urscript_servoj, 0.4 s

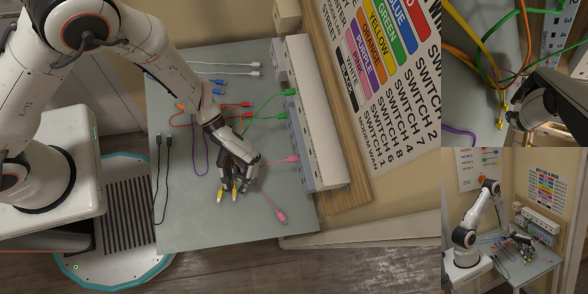R joints -16 46 119 112 -69 -65, 526 -103 36, -30 -72 -62, 93 -36 -3, 8, tips 21 46 176, 22 87 178, 9 62 106, -14 58 94, -30 56 84. Torso joints 556. Camera 451 -270 920, 7 32 -95, 97 -24 -1
servoj([-0.2750, 0.7968, 2.0683, 1.9611, -1.1991, -1.1400])
rq_move(241)
set_thumb([0.021, 0.046, 0.176])
set_index([0.022, 0.087, 0.178])
set_middle([0.009, 0.062, 0.106])
set_ring([-0.014, 0.058, 0.094])
set_little([-0.030, 0.056, 0.084])
set_torso([0.556])

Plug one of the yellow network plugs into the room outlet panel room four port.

servoj([-0.2627, 0.7987, 2.1171, 1.8443, -1.1753, -1.0940])
set_index([0.022, 0.088, 0.178])
set_middle([0.009, 0.062, 0.105])
set_ring([-0.014, 0.058, 0.093])
set_little([-0.030, 0.055, 0.084])
